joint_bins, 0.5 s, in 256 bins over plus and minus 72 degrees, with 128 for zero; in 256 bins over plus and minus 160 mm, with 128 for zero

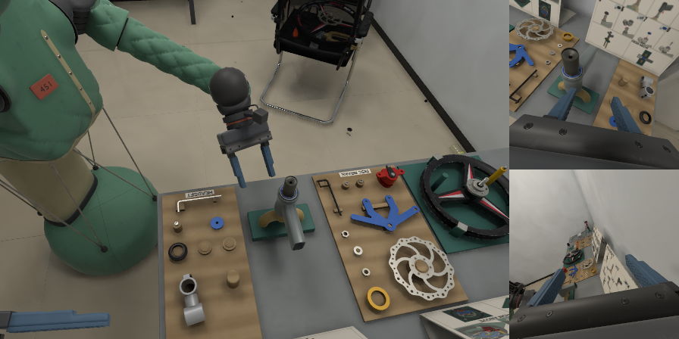R joints 141 -8 111 112 -64 -97 73, 699 -598 449, 91 34 -23, 30 -94 -16, 110. L joints 58 13 -46 112 -134 88 21, 754 -154 171, 47 -56 -69, -76 -65 0, 64. Torso joints 505. Base. Camera 816 -568 772, -10 58 -81, 97 23 5

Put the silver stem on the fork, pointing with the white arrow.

128 128 128 128 128 128 128 255 121 119 115 136 111 131 143 149 129 128 128 128
